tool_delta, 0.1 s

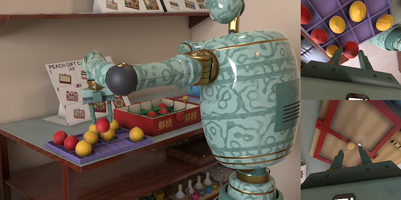R 190 425 2141, 0 100 0, 100 0 -2, 46. L -172 402 1421, 11 99 1, 99 -11 2, 48. Base. Camera 523, 0 22 97, 100 0 0

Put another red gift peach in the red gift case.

R500500500 L526526473500500500497 B500500500
